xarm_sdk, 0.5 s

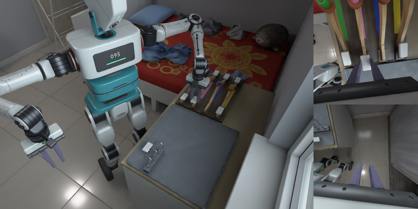R 397 -404 1028, 0 0 -100, 17 -99 0, 26. L 303 403 862, 0 0 -100, 91 41 0, 33. Base. Camera 988 -308 1772, -60 38 -70, 55 84 -2
right.set_servo_cartesian([397.3, -403.6, 1028.4, -179.8, 0.1, 9.8])
right.set_gripper_position(173)
left.set_servo_cartesian([303.5, 403.5, 862.2, 179.8, 0.2, 114.2])
left.set_gripper_position(217)
base.move(0.0, 0.0, 0.0)

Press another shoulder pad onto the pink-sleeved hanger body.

right.set_servo_cartesian([397.7, -403.7, 1028.3, -179.9, 0.1, 9.8])
left.set_servo_cartesian([294.6, 420.7, 856.3, 180.0, -0.1, 114.2])
left.set_gripper_position(0)
base.move(0.0, 0.1, 0.0)
